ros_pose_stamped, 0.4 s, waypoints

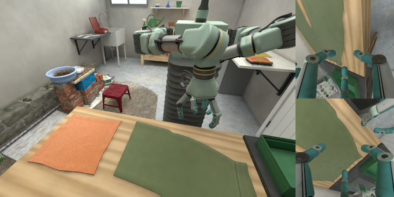R 588 5 1045, -1 13 -99, -15 98 13, 98, tips 0 -61 147, 48 27 147, -48 27 147. L 456 34 961, 58 5 -81, -76 -31 -57, 53, tips 0 34 147, 30 -17 147, -30 -17 146. Base. Camera 977 -88 1358, -80 -19 -57, -23 97 1
right_pose: {position: {x: 0.5879, y: 0.0054, z: 1.0448}, orientation: {x: -0.076, y: 0.995, z: 0.065, w: 0.000}}
right_gripper: {position: 0.0981}
right_thumb: {thumb_x: 0.0000, thumb_y: -0.0614, thumb_z: 0.1467}
right_index: {index_x: 0.0475, index_y: 0.0274, index_z: 0.1468}
right_middle: {middle_x: -0.0475, middle_y: 0.0274, middle_z: 0.1468}
left_pose: {position: {x: 0.4563, y: 0.0340, z: 0.9612}, orientation: {x: -0.774, y: 0.553, z: -0.233, w: 0.202}}
left_gripper: {position: 0.0527}
left_thumb: {thumb_x: 0.0000, thumb_y: 0.0342, thumb_z: 0.1467}
left_index: {index_x: 0.0299, index_y: -0.0174, index_z: 0.1469}
left_middle: {middle_x: -0.0296, middle_y: -0.0174, middle_z: 0.1464}
base: {forward: 0.0000, left: 0.0000, turn_left: 0.000}

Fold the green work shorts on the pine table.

right_pose: {position: {x: 0.5805, y: -0.0167, z: 1.0308}, orientation: {x: -0.145, y: 0.988, z: 0.057, w: -0.001}}
right_gripper: {position: 0.0677}
right_thumb: {thumb_x: 0.0000, thumb_y: -0.0483, thumb_z: 0.1468}
right_index: {index_x: 0.0319, index_y: 0.0181, index_z: 0.1468}
right_middle: {middle_x: -0.0319, middle_y: 0.0181, middle_z: 0.1468}
left_pose: {position: {x: 0.4788, y: 0.0567, z: 0.9608}, orientation: {x: -0.856, y: 0.441, z: -0.219, w: 0.161}}
left_gripper: {position: 0.0537}
left_thumb: {thumb_x: 0.0000, thumb_y: 0.0349, thumb_z: 0.1468}
left_index: {index_x: 0.0296, index_y: -0.0172, index_z: 0.1468}
left_middle: {middle_x: -0.0296, middle_y: -0.0185, middle_z: 0.1469}
base: {forward: -0.0001, left: -0.0001, turn_left: 0.000}
